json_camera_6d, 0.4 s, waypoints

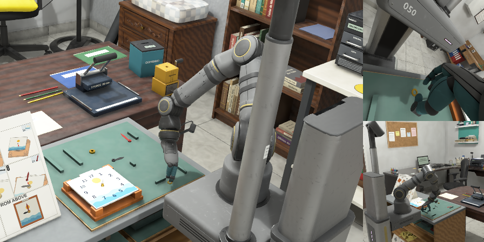R -35 174 1609, -11 86 50, 7 51 -86, 14, tips 14 20 91, 14 57 92, 5 37 62. Base. Camera 974, 10 -86 -49
{"arm": {"position": [-0.035, 0.174, 1.609], "rotation": [0.992, 0.062, 0.113, 0.066, 0.511, -0.857], "gripper": 0.014, "thumb": [0.014, 0.020, 0.091], "index": [0.014, 0.057, 0.092], "middle": [0.005, 0.037, 0.062]}, "base": [0.000, 0.000, 0.000]}

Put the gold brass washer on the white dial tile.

{"arm": {"position": [-0.034, 0.179, 1.613], "rotation": [0.993, 0.065, 0.095, 0.050, 0.499, -0.865], "gripper": 0.012, "thumb": [0.014, 0.023, 0.090], "index": [0.014, 0.057, 0.091], "middle": [0.005, 0.036, 0.062]}, "base": [0.000, 0.000, 0.000]}
